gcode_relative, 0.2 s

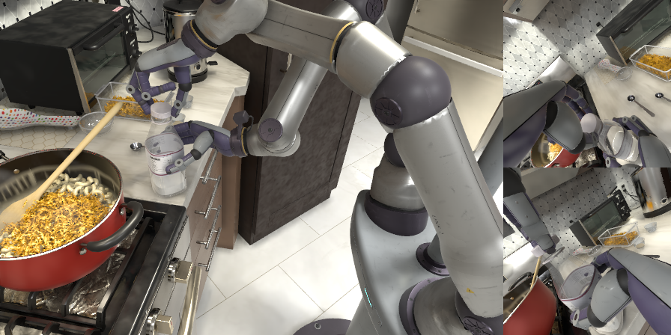R 590 -101 88, 82 46 -35, 49 -87 1, 70, tips 16 8 137, 26 95 138, 5 95 138, -16 95 134. L 586 -103 207, 11 6 -99, -99 12 -10, 33, tips 16 -27 137, 25 -77 137, 6 -76 139, -11 -27 70. Camera 432 522 579, -3 -77 -64, -100 0 6

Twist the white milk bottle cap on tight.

T1 G91 G1 X0.0 Y0.0 Z0.0 A0.0 B0.0 C0.0 S68.5
T2 G91 G1 X0.0 Y0.0 Z0.0 A0.0 B0.0 C0.0 S18.0
